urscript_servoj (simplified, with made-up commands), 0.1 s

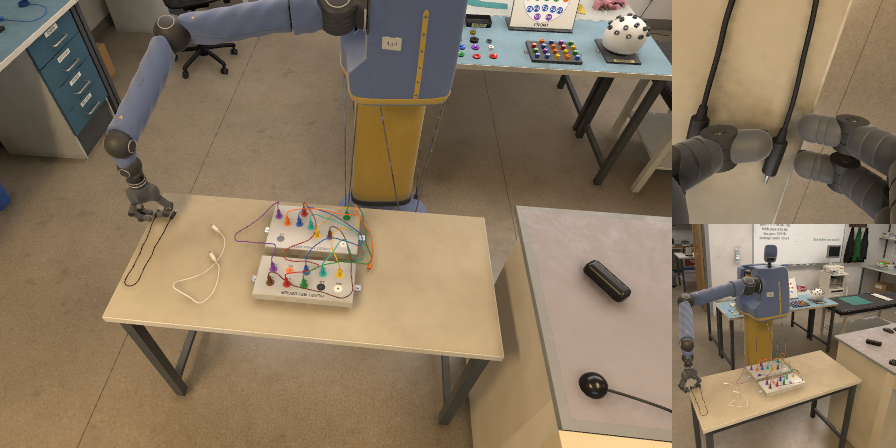R joints 61 84 -84 74 -69 3 163, 516 -919 4, -4 0 -100, 11 -99 0, 16, tips 0 -20 159, 15 19 160, -15 19 160. Torso joints 728. Base. Camera 1591 -228 1249, -64 -1 -77, -1 100 0
servoj([1.0621, 1.4728, -1.4664, 1.2852, -1.2036, 0.0474, 2.8519])
rq_move(228)
set_thumb([0.000, -0.020, 0.159])
set_index([0.015, 0.019, 0.160])
set_middle([-0.015, 0.019, 0.160])
set_torso([0.728])
set_base([0.000, 0.000, 0.0000])

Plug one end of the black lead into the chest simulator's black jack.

servoj([1.0809, 1.4195, -1.4647, 1.2250, -1.2978, 0.0179, 2.8397])
set_thumb([0.000, -0.021, 0.159])
set_index([0.015, 0.018, 0.160])
set_base([0.000, 0.000, -0.0013])
